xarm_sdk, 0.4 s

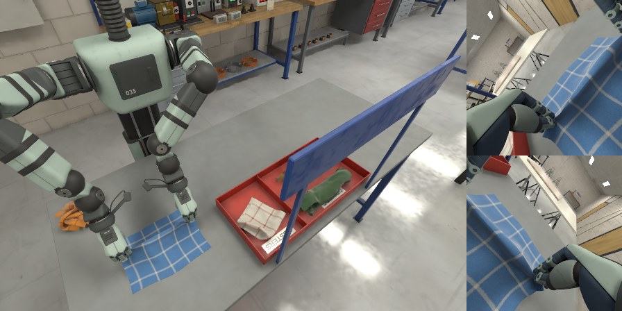R 505 -263 61, 1 0 -100, 100 -1 1, 0, tips 12 34 105, 19 41 105, 4 42 106, -10 38 103. L 505 -63 60, 0 0 -100, -100 1 0, 0, tips 13 -33 106, 18 -43 106, 5 -43 106, -10 -38 102. Base. Camera 922 -155 770, -58 39 -72, 57 82 -1
right.set_servo_cartesian([504.7, -263.0, 61.1, 179.7, 0.2, 89.4])
right.set_gripper_position(0)
right.move_thumb(11.6, 33.6, 105.1)
right.move_index(19.0, 40.9, 105.2)
right.move_middle(4.5, 41.8, 105.7)
right.move_ring(-10.2, 38.0, 102.5)
left.set_servo_cartesian([504.6, -62.8, 60.1, -179.8, -0.2, -90.8])
left.set_gripper_position(0)
left.move_thumb(12.8, -32.8, 105.8)
left.move_index(18.1, -43.4, 105.9)
left.move_middle(4.9, -43.3, 105.9)
left.move_ring(-10.2, -38.5, 101.9)
base.move(0.0, 0.0, 0.0)

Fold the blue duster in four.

right.set_servo_cartesian([506.2, -262.7, 87.8, 179.4, 0.6, 89.4])
right.move_thumb(16.5, 64.7, 88.8)
right.move_index(14.8, 23.2, 95.9)
right.move_middle(4.0, 32.1, 100.0)
right.move_ring(-10.2, 37.9, 102.5)
left.set_servo_cartesian([506.5, -62.9, 85.8, -179.6, -0.1, -90.9])
left.move_thumb(16.6, -65.6, 89.7)
left.move_index(15.9, -24.5, 96.6)
left.move_middle(4.3, -33.8, 100.7)
left.move_ring(-10.2, -38.4, 101.9)
base.move(0.0, -0.1, 0.0)
